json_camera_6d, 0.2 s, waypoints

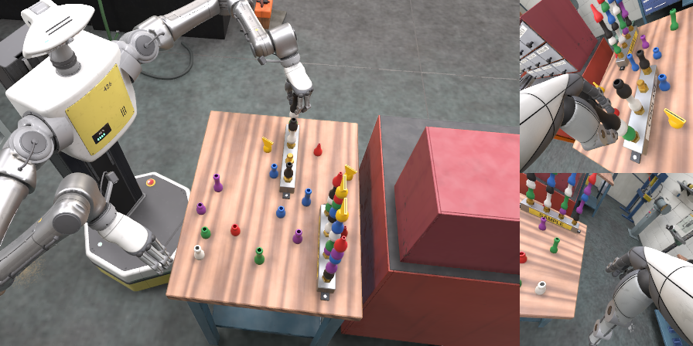R -279 190 992, 0 55 83, 88 40 -26, 104, tips 9 -10 133, 25 112 135, 7 113 135, -11 113 131. L 122 -230 1383, -1 56 83, -59 -67 45, 25, tips 15 -29 134, 27 -71 136, 6 -69 135, -11 -46 60. Base. Camera 1196, 0 -55 -83
{"right": {"position": [-0.279, 0.190, 0.992], "rotation": [0.479, -0.732, 0.485, 0.878, 0.400, -0.263], "gripper": 0.104, "thumb": [0.009, -0.010, 0.133], "index": [0.025, 0.112, 0.135], "middle": [0.007, 0.113, 0.135], "ring": [-0.011, 0.113, 0.131]}, "left": {"position": [0.122, -0.230, 1.383], "rotation": [-0.809, 0.485, -0.332, -0.588, -0.673, 0.449], "gripper": 0.025, "thumb": [0.015, -0.029, 0.134], "index": [0.027, -0.071, 0.136], "middle": [0.006, -0.069, 0.135], "ring": [-0.011, -0.046, 0.060]}, "base": [0.000, 0.000, 0.000]}

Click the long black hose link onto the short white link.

{"right": {"position": [-0.280, 0.190, 0.992], "rotation": [0.479, -0.732, 0.484, 0.878, 0.401, -0.262], "gripper": 0.104, "thumb": [0.009, -0.010, 0.133], "index": [0.025, 0.112, 0.135], "middle": [0.007, 0.113, 0.135], "ring": [-0.011, 0.113, 0.131]}, "left": {"position": [0.120, -0.241, 1.365], "rotation": [-0.834, 0.468, -0.293, -0.552, -0.697, 0.458], "gripper": 0.025, "thumb": [0.015, -0.029, 0.134], "index": [0.027, -0.072, 0.135], "middle": [0.006, -0.068, 0.135], "ring": [-0.011, -0.046, 0.060]}, "base": [0.000, 0.000, 0.000]}
